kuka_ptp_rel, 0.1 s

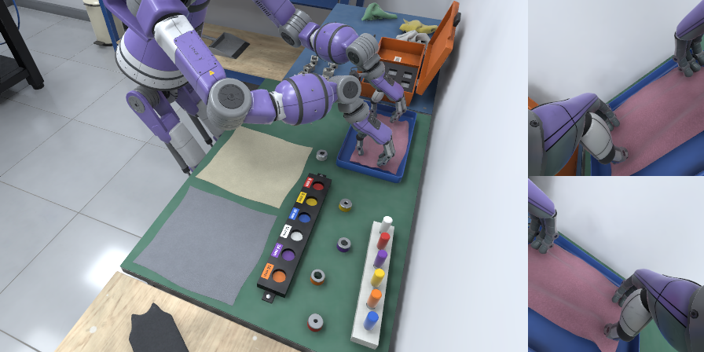R joints 80 26 -67 79 28 -64 54, 633 -99 30, 3 0 -100, 100 0 3, 40, tips 15 20 124, 21 74 125, 4 74 125, -12 74 122. L joints 64 13 -37 79 11 -71 34, 632 89 29, 3 0 -100, -100 0 -3, 39, tips 15 -20 125, 21 -74 125, 4 -74 125, -13 -75 122. Torso joints 437. Base. Camera 649 -899 731, -27 63 -73, 92 39 0

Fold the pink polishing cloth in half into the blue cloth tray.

R: PTP_REL {A1 -0.44, A2 0.79, A3 -0.05, A4 2.10, A5 -0.98, A6 -0.86, A7 0.91}
R: GRIP(39.8)
L: PTP_REL {A1 -0.80, A2 0.43, A3 0.02, A4 1.83, A5 -0.22, A6 -0.88, A7 0.39}
L: GRIP(39.6)
